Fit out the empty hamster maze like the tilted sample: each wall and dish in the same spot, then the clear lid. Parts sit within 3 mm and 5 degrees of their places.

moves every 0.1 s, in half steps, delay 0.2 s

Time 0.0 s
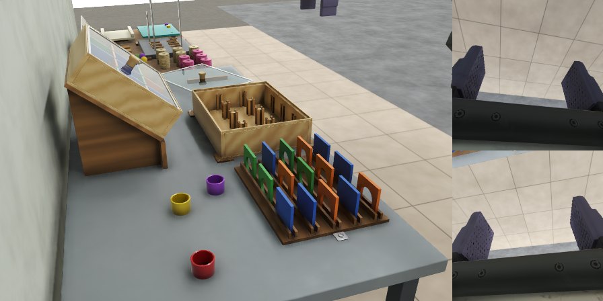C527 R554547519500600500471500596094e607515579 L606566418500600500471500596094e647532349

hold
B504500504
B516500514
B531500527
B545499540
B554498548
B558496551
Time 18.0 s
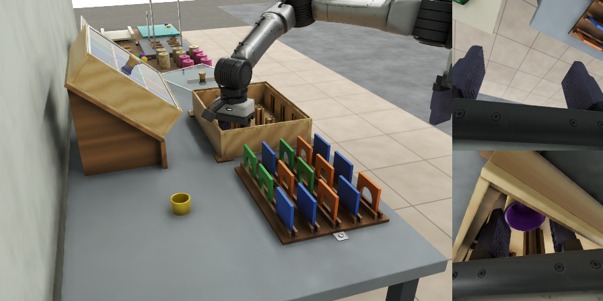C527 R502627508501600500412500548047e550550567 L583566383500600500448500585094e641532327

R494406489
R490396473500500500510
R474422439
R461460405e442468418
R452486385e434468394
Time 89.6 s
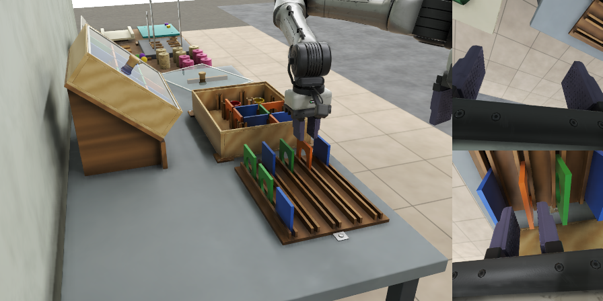C527 R544611478500600500404500471024e544544557 L583566383500600500448500585094e641532327

R500504500500502500500
R500520500
R500536500500500500476
R500538500
R500528500
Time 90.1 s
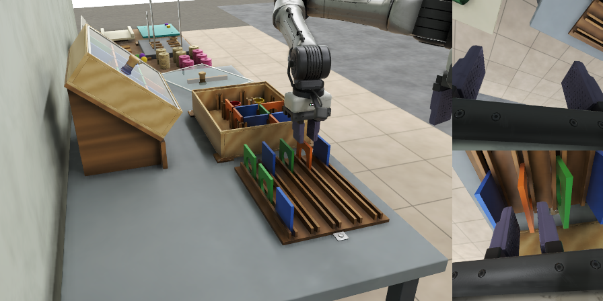C527 R543615478500600500404500472024e543546556 L583566383500600500448500585094e641532327

R501514502
R501504502
hold
hold
hold
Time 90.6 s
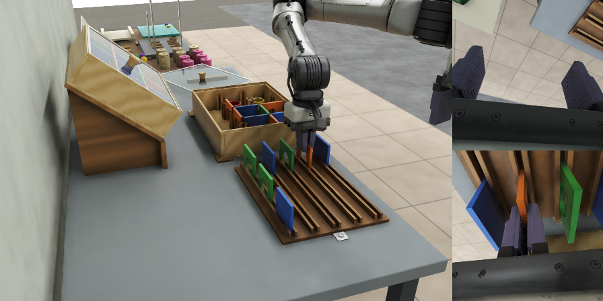C527 R544619478500600500404500472005e543547556 L583566383500600500448500585094e641532327

hold
R500470500
R498436501e509472513
R493406508
R486396521
R470420555
R451456587
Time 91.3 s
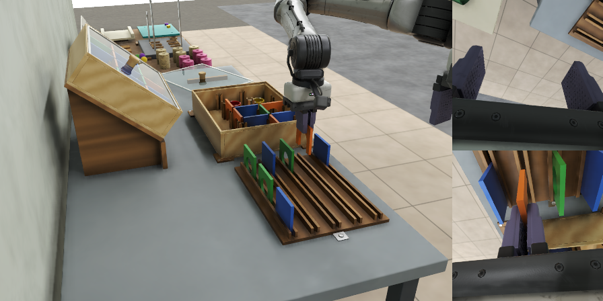C527 R542601480500600500404499471005e546542561 L583566383500600500448500585094e641532327

R440484607
R437496611
R436502609
R436502609
R435502612
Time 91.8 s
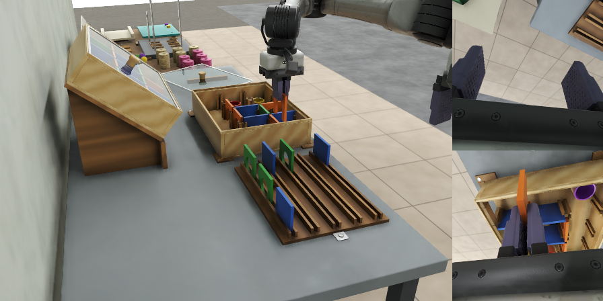C527 R527595506500600499404500471005e563549580 L583566383500600500448500585094e641532326

R434502615
R436502614
R435502612e525516514
R435502612e515512508
R433500613e508508502
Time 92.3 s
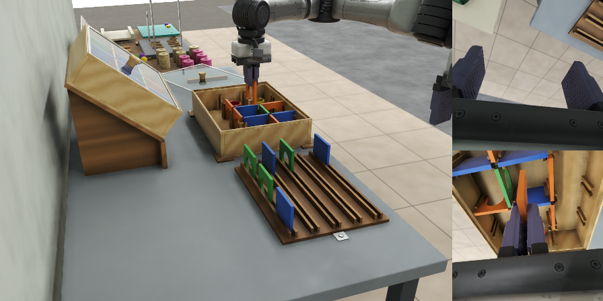C527 R511596536500600499404500471005e574554587 L583566383500600500448500585094e641532327

R435500612e497500499
R439504606e490496494
R453516582
R468526551
R485522524
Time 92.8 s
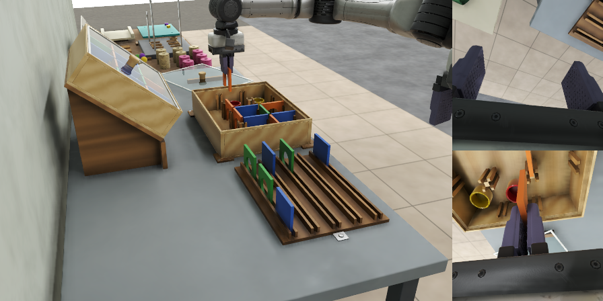C527 R495597563500600499404500471005e573555587 L583566383500600500448500585094e641532327

hold
hold
hold
R500516500
R500532500
R499534503
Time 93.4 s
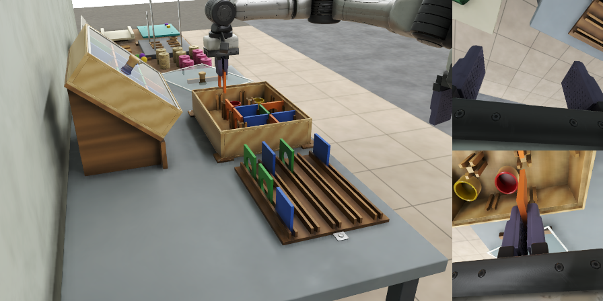C527 R494599566500600500404500472005e573555587 L583566383500600500448500585094e641532327

R498526505
R497522504
R498526501
R500534500
R500542500
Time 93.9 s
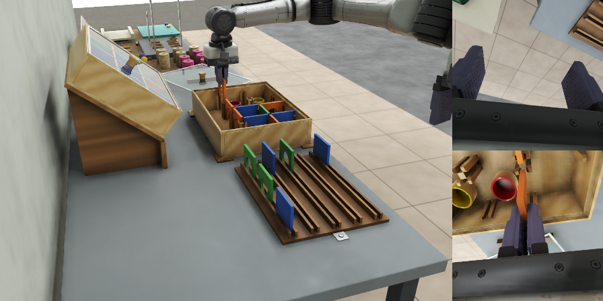C527 R493607566500600500404500471005e572555586 L583566383500600500448500585094e641532327

R500546500
R500546500500500500510
R502532499500500500509
R500516500
R500506500
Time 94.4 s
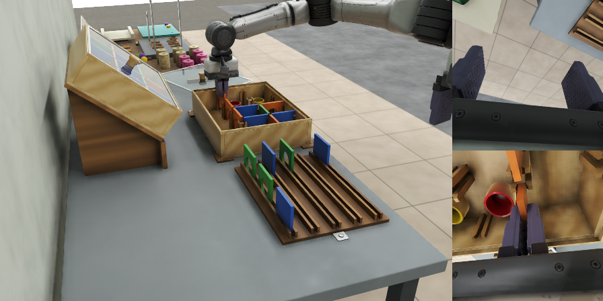C527 R493619566500600500404500471005e571555585 L583566383500600500448500585094e641532327

hold
hold
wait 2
R501468493
R505440479500500500510
R513442439
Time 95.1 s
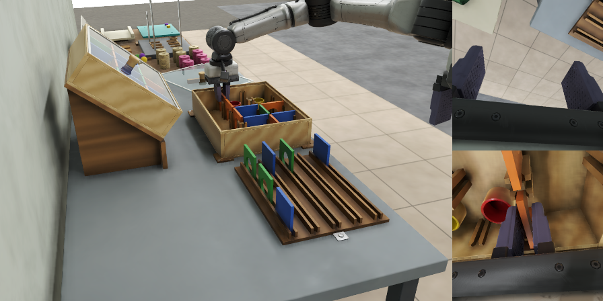C527 R493620566500600500404500471014e571555585 L583566383500600500448500585094e641532327

R521462400
R526482375
R528494369
R529500369
R529500369e451476460 Le500502500
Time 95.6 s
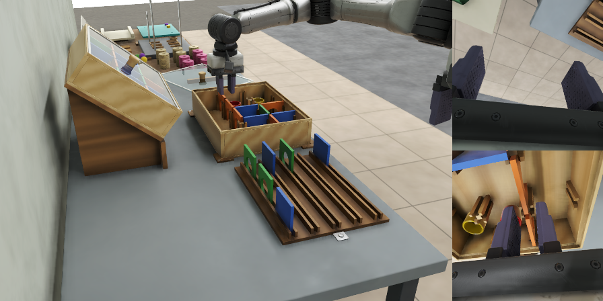C527 R497608547500600500404500472024e570553585 L583566383500600500448500585094e641532327

R528502367
R527498368
R529502369
R529500369
R528502369e438474418
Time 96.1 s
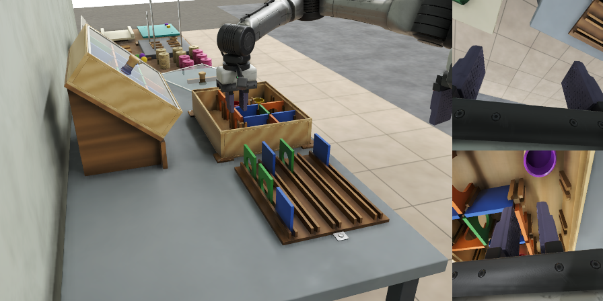C527 R505608509500600500404500472024e553546570 L583566383500600500448500585094e641532327

R528500369e440474410
R528500369e444474400
R529500369e450480393
R529498371e456484388
R528500369e462488382
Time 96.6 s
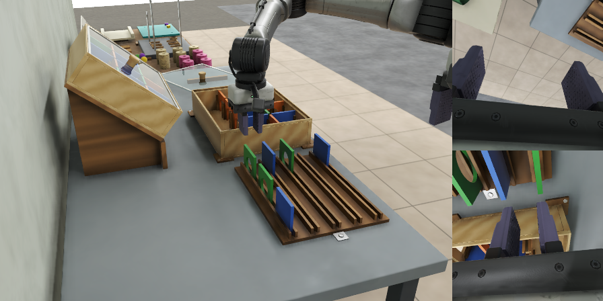C527 R513609474500600500404500472024e538540545 L583566383500600500448500585094e641532327

R528500369
R528500369
R529500371
R527502377e495496380
R520510403e500504402
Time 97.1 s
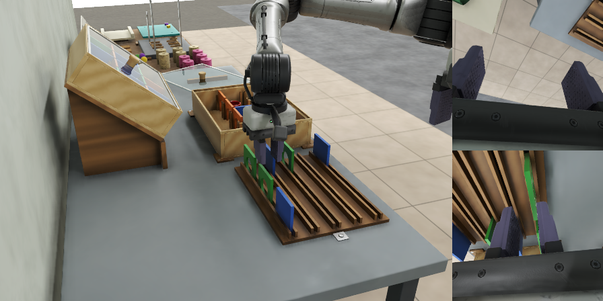C527 R520608439500600500404500472024e530539513 L583566383500600500448500585094e641532327

R513520436e502512436
R507516471
hold
R498500501
hold
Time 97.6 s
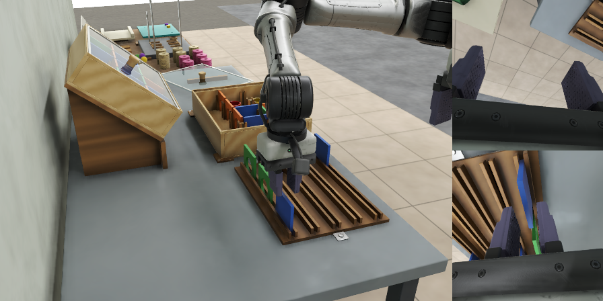C527 R525611420500600500404500471024e530540498 L583566383500600500448500585094e641532327

R500504500
R500520500
R500536500500500500476
R501538502
R503528501
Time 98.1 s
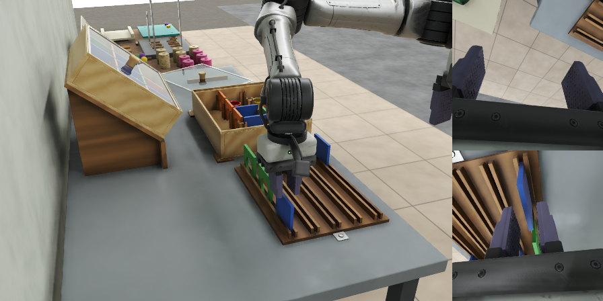C527 R524614420500600500404500471024e530542497 L583566383500600500448500585094e641532327

R500516500
hold
hold
hold
hold
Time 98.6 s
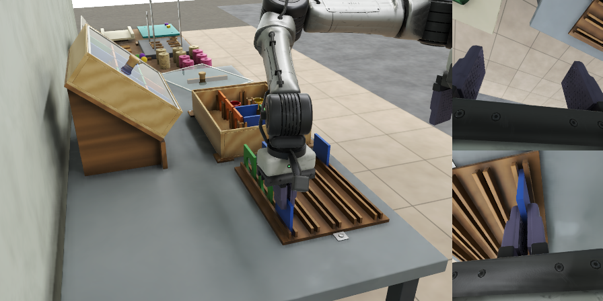C527 R524619420500600500404500471005e530545497 L583566383500600500448500585094e641532327

hold
R500470500500502500500
R498434501500506500500e503460510
R496400509500520500500e506438520
R492390523500536500500
R483420561500544500500
R472460601502548499500
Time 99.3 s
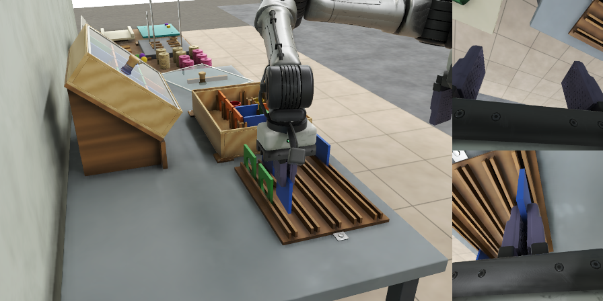C527 R524601422500600500401500486005e531534501 L583566383500600500448500585094e641532326

R466490627502548499500e509492618
R465498630500546500500e516496619
R465500625500544500500
R465502625502544499500
R464502628502544499500
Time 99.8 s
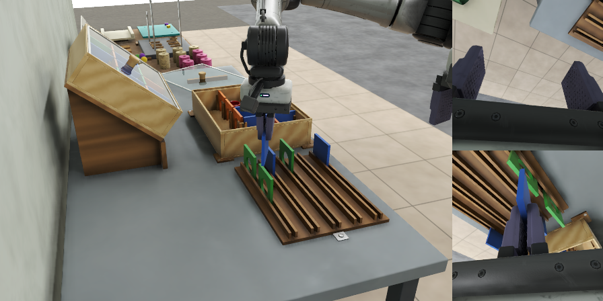C527 R515595453500600499404500528005e534532531 L583566383500600500448500585094e641532326

R464500628500544500500e540518604
R463500626500544500500e544514594
R465500625502544499500
R465500625502546499500
R463500626501546502500
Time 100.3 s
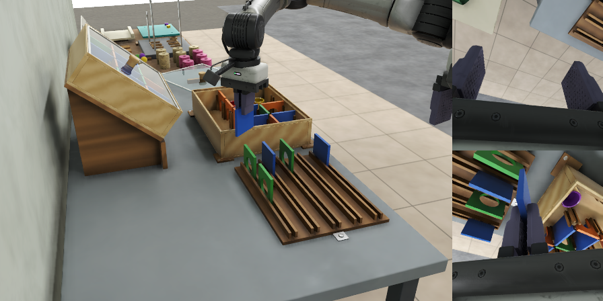C527 R506596487500600499423501564005e545537558 L583566383500600500448500585094e641532326

R464500628501544502500
R463500626500544500500
R464500624502544499500
R466504618502542499500
R475514593501532502500
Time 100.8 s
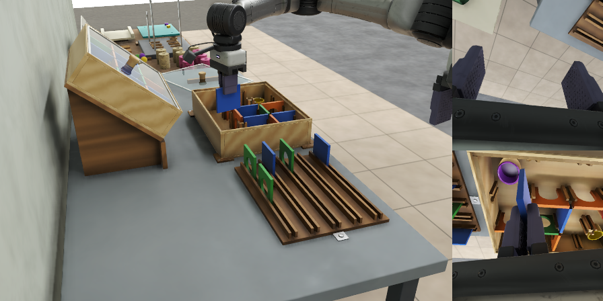C527 R497596520500600500456501590005e558546575 L583566383500600500448500585094e641532326

R484524559501520502500
R491520525503510501500
R497508506
R499500498500500500500
hold
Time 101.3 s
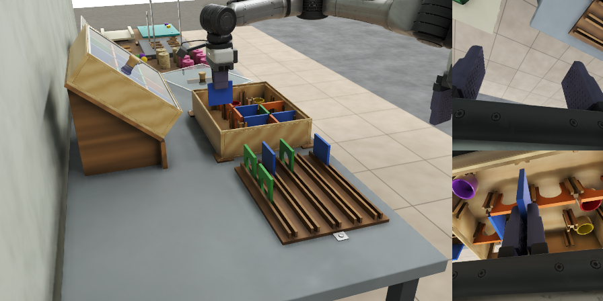C527 R493599535500600501472499596005e562549578 L583566383500600500448500585094e641532327

R500502500
R499516498
R501528497
R499530498
R495526498
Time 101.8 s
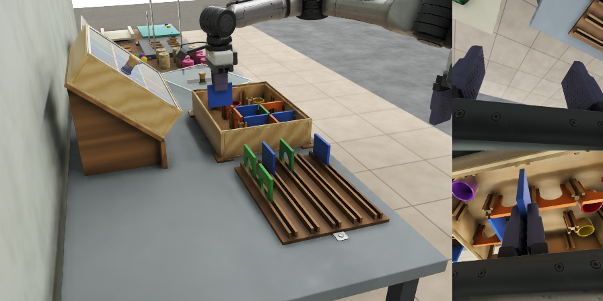C527 R493602535500600500472500596005e561549578 L583566383500600500448500585094e641532327

R495524498
R497526499
R500534500
R503542501
R503546501
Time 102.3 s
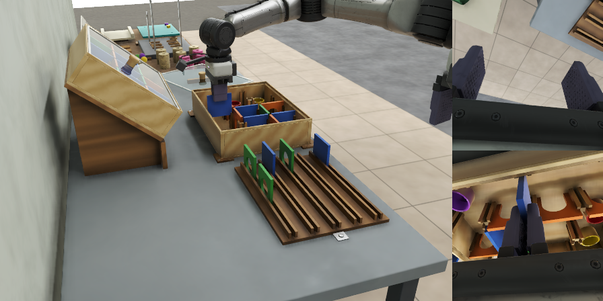C527 R492609534500600500472500596005e560550577 L583566383500600500448500585094e641532327

R501546502500498500510
R500532500498498501509
R499516498
hold
R500502500
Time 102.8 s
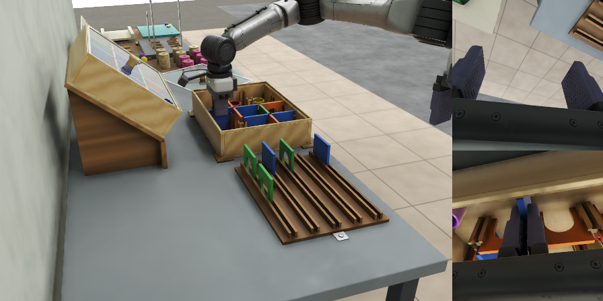C527 R492619534500600500471500596010e559551576 L583566383500600500448500585094e641532327

hold
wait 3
R500470500
R502444495500496500510
R510442463500478500500
R520458428502458499500
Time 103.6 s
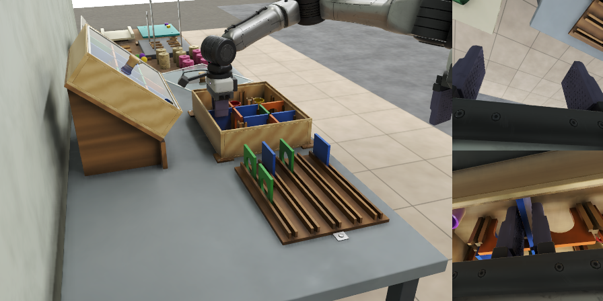C527 R492616534500600499471500596014e560551577 L583566383500600500448500585094e641532327

R529478398502446499500e470478469
R532494385500442500500e462474459
R533500380500442500500
R534500382499442498500
R534500382499442498500
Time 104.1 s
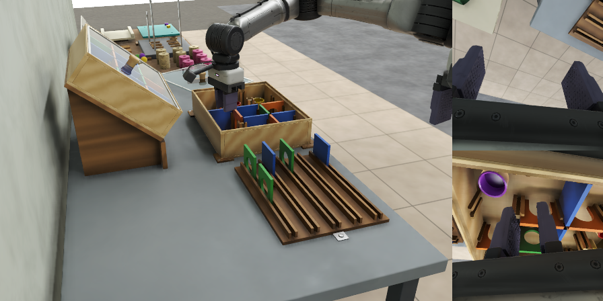C527 R499608511500600500434500575024e552546569 L583566383500600500448500585094e641532326

R533500380498442501500e453480430
R535500379498442501500e453478421
R534498382500442500500e456484417
R534500382499442498500e458486409
R533500380499442498500e462488404
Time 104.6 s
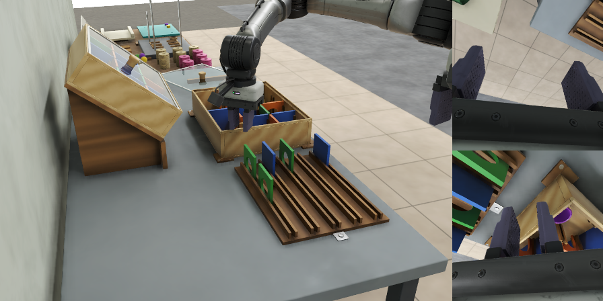C527 R508608480500600500405500531024e540541549 L583566383500600500448500585094e641532327

R532498383498444501500e468490402
R533500387498446501500e474494405
R524512414500458500500
R515520447500474500500
R507516476500488500500
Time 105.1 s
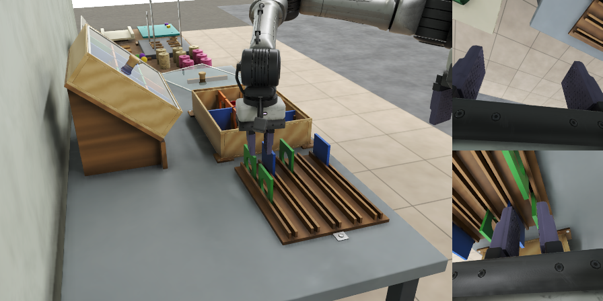C527 R516608449500600500402500480024e532539524 L583566383500600500448500585094e641532327

hold
hold
hold
hold
hold
R498520501500498500500
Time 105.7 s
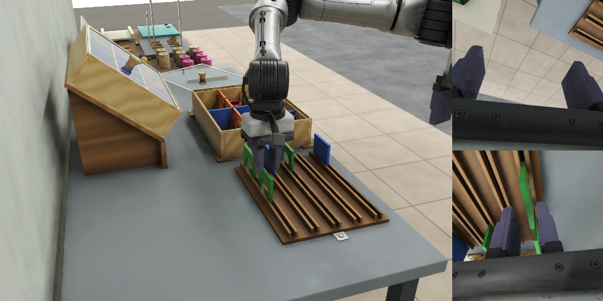C527 R518611444500600500404500472024e531540521 L583566383500600500448500585094e641532327

R498540501500498500476
R501542502
R500528500
R500514500
hold
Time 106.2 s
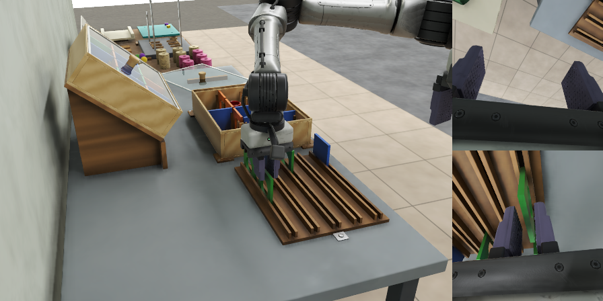C527 R518618444500600500404500471009e530544520 L583566383500600500448500585094e641532327

hold
R500502500
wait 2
R500472500500502500500e503478505
R500438500500506500500
R498402505500518500500
R494392519500532500500
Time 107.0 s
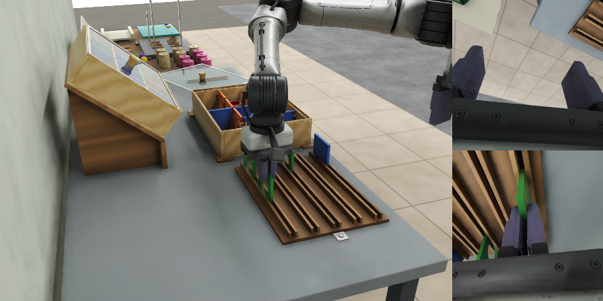C527 R518617444500600500404500472005e530543520 L583566383500600500448500585094e641532327

R483418557500544500500e518464559
R472460597500548500500e524484587
R467486620499548498500e531504604
R466496623501546497500e535516604
R466502623502546499500e538516593
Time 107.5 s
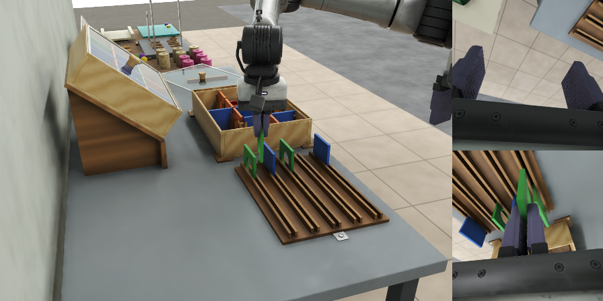C527 R513596459499600499400500506005e536534539 L583566383500600500448500585094e641532326

R465502621501544502500
R465502621500544500500
R464500624502546499500
R465500621502546499500
R465500621500544500500
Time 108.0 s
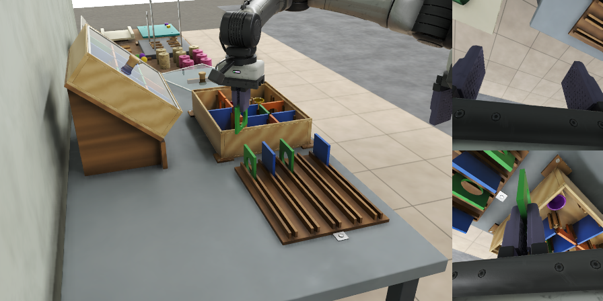C527 R504596492500600499411501546005e548540563 L583566383500600500448500585094e641532326

R466502623500544500500
R466502623501544502500
R465500621503544501500
R463500622502546499500
R463500622500546500500
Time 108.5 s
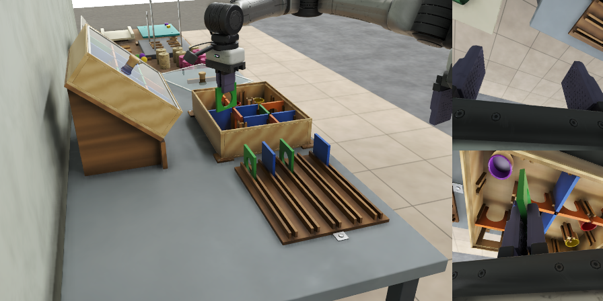C527 R496596521500600499434501575005e558546575 L583566383500600500448500585094e641532326

R467502615501542502500
R476516586503532501500
R484526551502520499500
R492520523
R497506506501502502500
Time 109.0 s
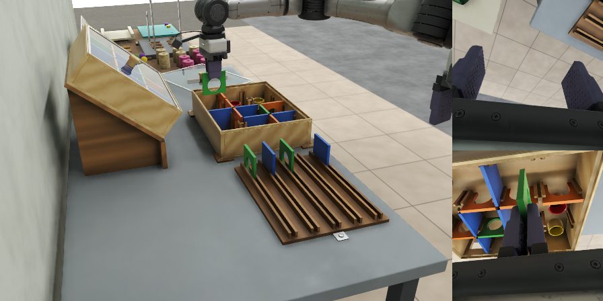C527 R487598552500600500469501595005e564550580 L583566383500600500448500585094e641532327

hold
hold
R501514497
R501528497
R499530498
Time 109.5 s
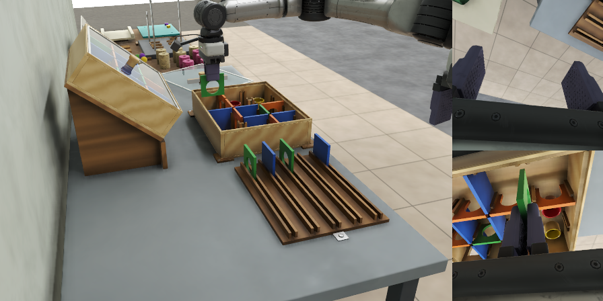C527 R487600554500600500471500596005e564551580 L583566383500600500448500585094e641532327

R495524498
R495524498
R497528499
R499534498
R502542499
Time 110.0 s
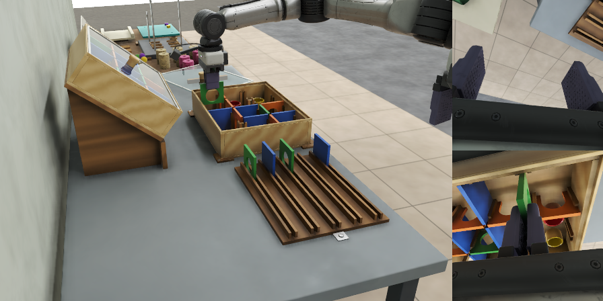C527 R486607554500600500471500596005e563551580 L583566383500600500448500585094e641532327

R500546500
R500546500500500500510
R500532500500500500509
R500516500
hold
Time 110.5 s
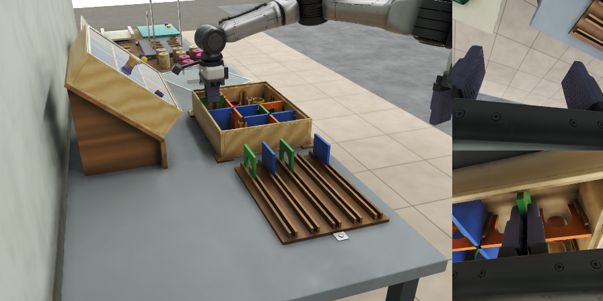C527 R486618553500600500471500596005e561552578 L583566383500600500448500585094e641532327

hold
R500500500
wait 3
R500468500
R502438492500494500510
R513442457498472501500
